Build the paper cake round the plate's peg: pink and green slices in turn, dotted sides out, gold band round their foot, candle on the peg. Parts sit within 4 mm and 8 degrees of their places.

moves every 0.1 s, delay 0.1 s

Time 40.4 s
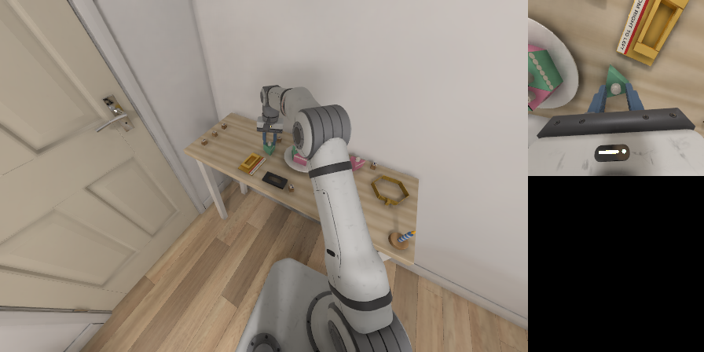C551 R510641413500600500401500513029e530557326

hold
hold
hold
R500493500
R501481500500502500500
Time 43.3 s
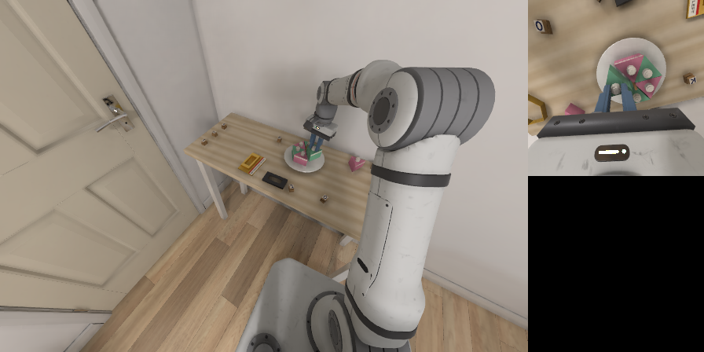C551 R555630389500600500427500569018e551533305

R498516503
R499512502
R499508502
R499504501
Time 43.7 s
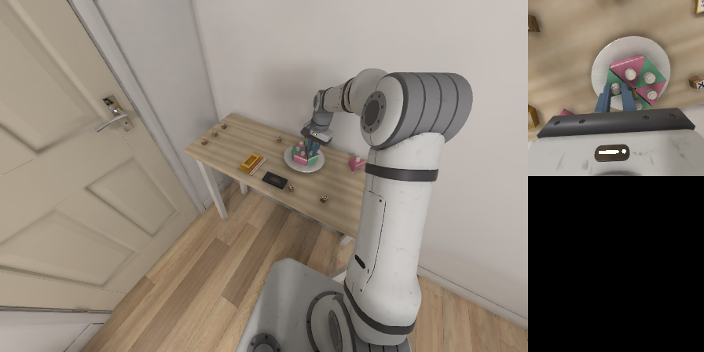C551 R554635390500600500427500569018e551535307

hold
hold
R500500500500500500507
hold
hold
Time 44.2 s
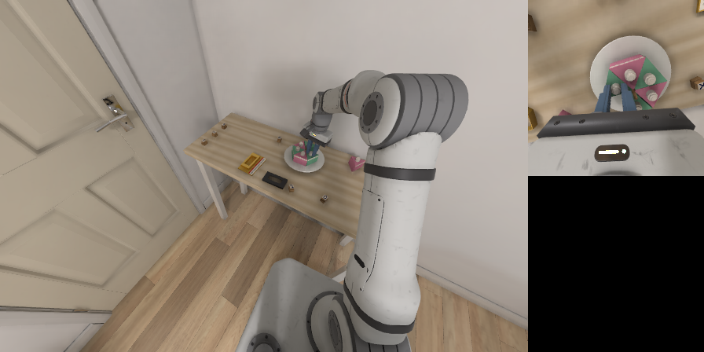C551 R554636391500600500427500569018e551535308

hold
hold
hold
R504488500
R512478499
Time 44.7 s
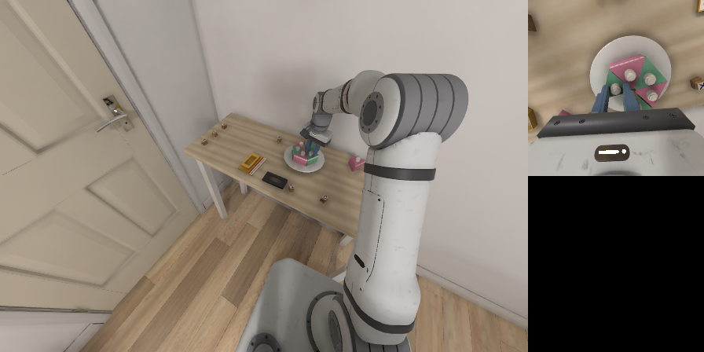C551 R554635390500600500427500569025e551535307

R529477497
R545485495
R555493495
R558496495
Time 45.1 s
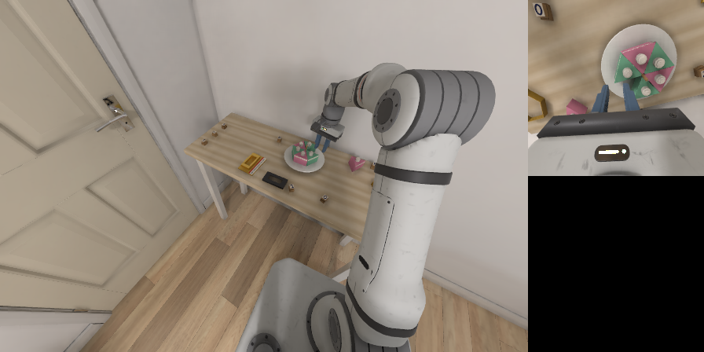C551 R568628389500600500427500569025e558533304

R557499495
R557501495
R554503495
R548504496
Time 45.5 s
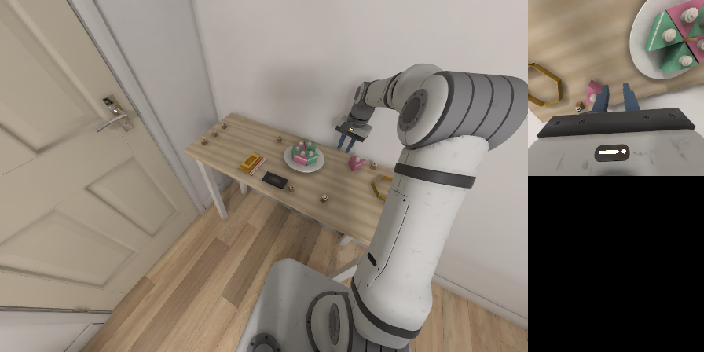C551 R591627387500600500427500569025e568535304

R537506497
R525507498
R513505499
hold
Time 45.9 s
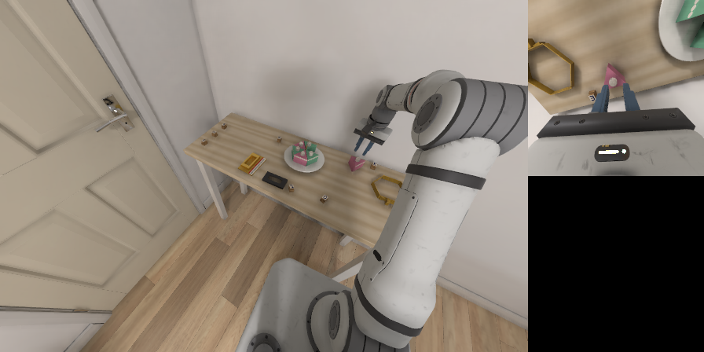C551 R605630385500600500427500569025e573537305

hold
hold
hold
R500508499500500500509
R500517500
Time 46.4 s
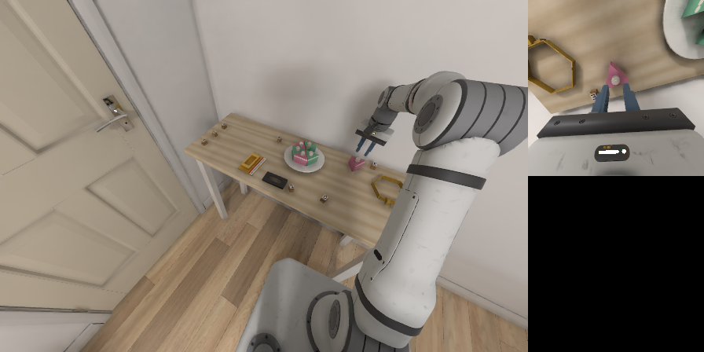C551 R606630385500600500427500569025e573537306

R500521500
R499519500
R500514500
R500510500
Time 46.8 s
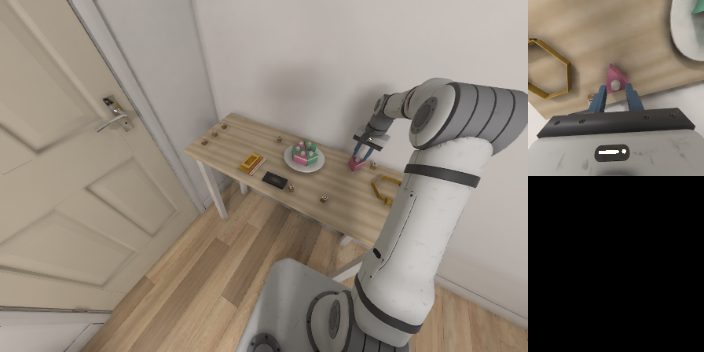C551 R606639385500600500427500569034e574539308

R500506500
hold
hold
hold
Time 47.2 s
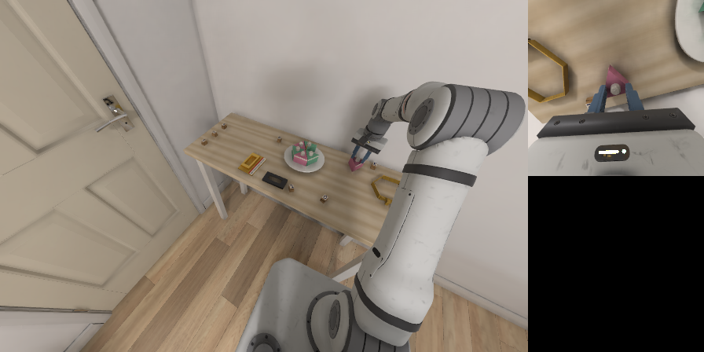C551 R606640385500600500427500569034e574540309

R500499500501500500482
hold
hold
hold
hold
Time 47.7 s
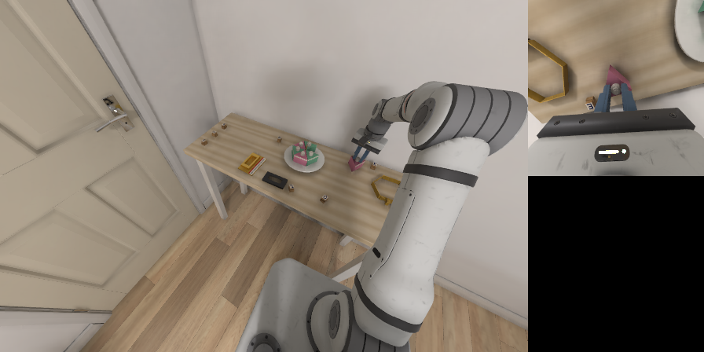C551 R606640385500600501427499569018e574539308

hold
R499493500500498500500
R498481500500495500500
R490469502500488499500
R476465506500478499500
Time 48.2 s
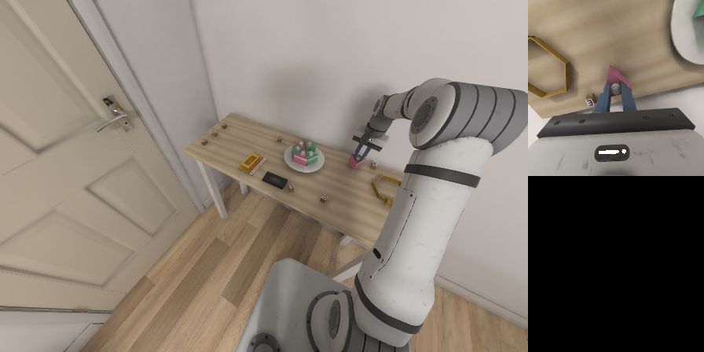C551 R604634386500600501422500563018e573537306

R461469510499470500500
R452478513499468500500
R448487513500467500500
R447492514500467500500
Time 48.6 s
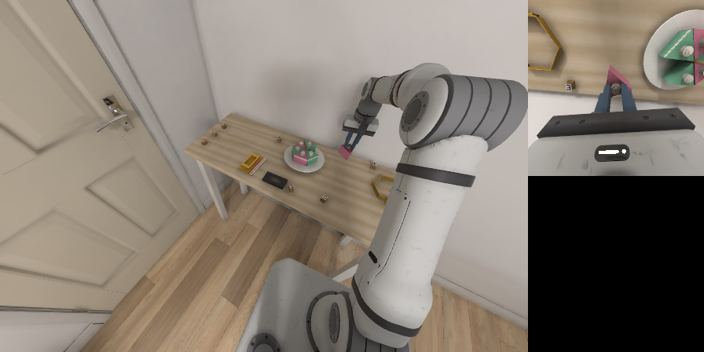C551 R586624391500600500403500523018e564535305

R448495513500469500500
R452499513500472500500
R459500511500476500500
R469500508500481500500
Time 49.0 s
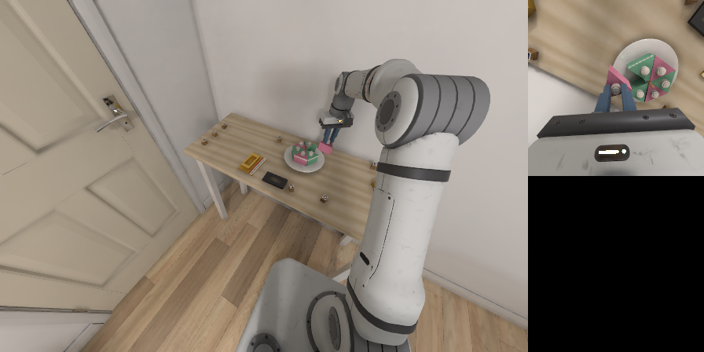C551 R565623397501600500402501479018e556536308

R481500505500488500500
R492500502
hold
hold
